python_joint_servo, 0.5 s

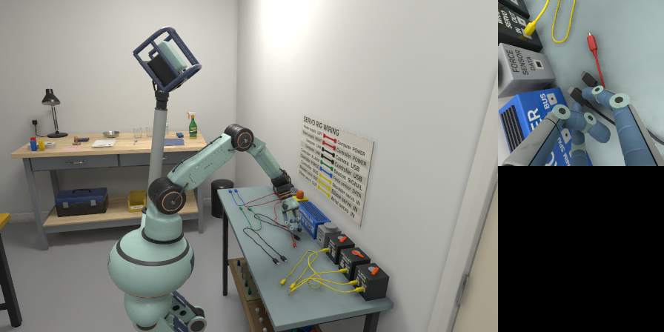R joints -19 44 87 -51 51 -60, 569 58 45, 23 -52 -82, -38 73 -56, 21, tips 0 28 101, 14 2 145, -13 1 145. Torso joints 266. Base. Camera -16 -1162 795, 25 92 -32, 97 -25 3
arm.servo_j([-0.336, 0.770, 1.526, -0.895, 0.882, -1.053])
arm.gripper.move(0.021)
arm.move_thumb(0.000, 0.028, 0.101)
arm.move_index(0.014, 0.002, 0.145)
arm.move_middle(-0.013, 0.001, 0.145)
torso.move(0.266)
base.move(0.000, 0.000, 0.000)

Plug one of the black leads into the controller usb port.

arm.servo_j([-0.334, 0.624, 1.688, -0.864, 0.699, -1.358])
arm.gripper.move(0.007)
arm.move_index(-0.002, 0.001, 0.137)
arm.move_middle(0.004, 0.000, 0.137)
